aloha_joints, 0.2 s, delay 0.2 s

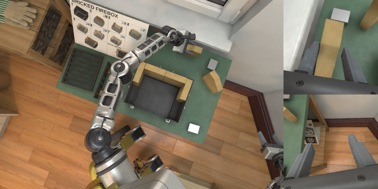R joints 78 29 -65 51 -89 64 -35, 678 -171 252, 41 50 -76, 77 -64 0, 60. L joints 65 44 -63 40 -70 55 -76, 651 374 144, 53 -45 -72, -76 -63 -17, 40. Torso joints 393. Base. Camera 247 213 1184, 4 9 -100, 85 -53 -1
[1.136, 0.765, -1.101, 0.700, -1.225, 0.966, -1.318, 0.36, 1.360, 0.501, -1.133, 0.897, -1.545, 1.116, -0.608, 0.54, 0.393, 0.000, 0.000, 0.000]

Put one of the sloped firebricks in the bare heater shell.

[1.147, 0.764, -1.105, 0.715, -1.229, 0.975, -1.298, 0.36, 1.360, 0.501, -1.132, 0.897, -1.545, 1.116, -0.608, 0.54, 0.393, 0.000, 0.000, 0.000]
